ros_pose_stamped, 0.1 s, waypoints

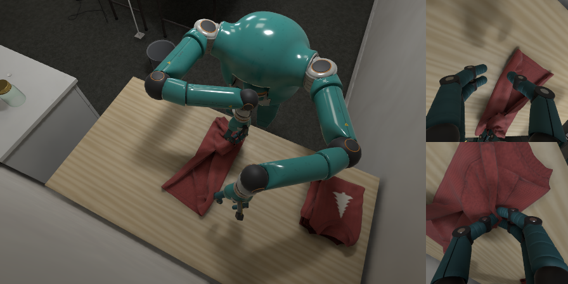R 371 27 58, 17 -5 -98, -75 64 -16, 0, tips 0 -6 143, 12 7 145, -12 7 146. L 629 111 116, 14 -18 -97, 31 -92 22, 34, tips 0 26 146, 12 -25 147, -12 -25 147. Base. Camera 823 135 950, -41 -18 -90, -43 90 1
right_pose: {position: {x: 0.3714, y: 0.0271, z: 0.0576}, orientation: {x: -0.418, y: 0.904, z: -0.058, w: 0.066}}
right_gripper: {position: 0.0000}
right_thumb: {thumb_x: 0.0000, thumb_y: -0.0057, thumb_z: 0.1435}
right_index: {index_x: 0.0115, index_y: 0.0072, index_z: 0.1452}
right_middle: {middle_x: -0.0115, middle_y: 0.0071, middle_z: 0.1457}
left_pose: {position: {x: 0.6291, y: 0.1109, z: 0.1159}, orientation: {x: 0.979, y: 0.166, z: 0.053, w: 0.102}}
left_gripper: {position: 0.0342}
left_thumb: {thumb_x: 0.0000, thumb_y: 0.0263, thumb_z: 0.1455}
left_index: {index_x: 0.0115, index_y: -0.0250, index_z: 0.1469}
left_middle: {middle_x: -0.0115, middle_y: -0.0251, middle_z: 0.1466}
base: {forward: 0.0000, left: 0.0000, turn_left: 0.000}

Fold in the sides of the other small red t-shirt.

right_pose: {position: {x: 0.3710, y: 0.0311, z: 0.0461}, orientation: {x: -0.451, y: 0.888, z: -0.062, w: 0.066}}
right_thumb: {thumb_x: 0.0000, thumb_y: -0.0011, thumb_z: 0.1409}
right_index: {index_x: 0.0115, index_y: 0.0017, index_z: 0.1429}
right_middle: {middle_x: -0.0115, middle_y: 0.0021, middle_z: 0.1434}
left_pose: {position: {x: 0.6290, y: 0.1100, z: 0.1169}, orientation: {x: 0.980, y: 0.160, z: 0.052, w: 0.102}}
left_thumb: {thumb_x: 0.0000, thumb_y: 0.0256, thumb_z: 0.1455}
left_index: {index_x: 0.0115, index_y: -0.0244, index_z: 0.1469}
left_middle: {middle_x: -0.0115, middle_y: -0.0243, middle_z: 0.1465}
base: {forward: -0.0001, left: 0.0004, turn_left: 0.000}
